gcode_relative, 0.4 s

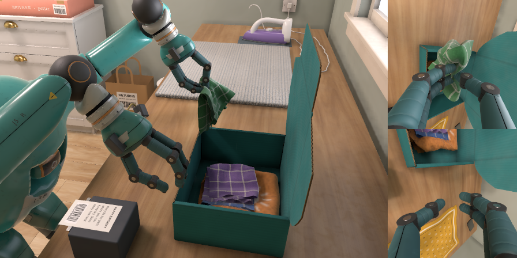R 576 -201 991, 64 1 -77, 77 2 64, 24, tips 0 -21 145, 12 20 147, -12 20 147. L 556 155 1011, 55 8 -83, 83 12 55, 0, tips 0 10 145, 12 -2 146, -12 -3 146. Base. Camera 726 -640 1382, -20 83 -53, 97 23 0

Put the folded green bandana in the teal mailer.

T1 G91 G1 X0.0 Y0.0 Z0.0 A0.0 B0.0 C0.0 S24.5
T2 G91 G1 X28.6 Y-38.9 Z-1.0 A0.0 B-2.0 C-2.0 S0.0
